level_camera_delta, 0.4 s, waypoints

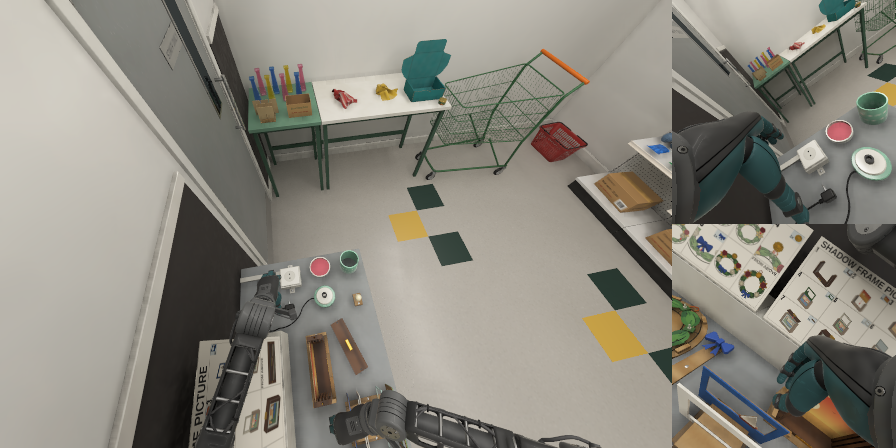R 33 877 -180, -3 100 -6, -95 -5 -30, 16, tips 15 31 124, 21 62 125, 4 62 125, -12 63 122. L -193 764 178, 0 100 0, 19 0 -98, 96, tips 15 12 123, 21 -106 124, 4 -106 125, -13 -107 122. Base. Camera 1066, 0 86 51, 100 0 0

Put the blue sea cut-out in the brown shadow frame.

R524528472500501501499t499500500i500501500m500500500r500500500 L500500500500500500500
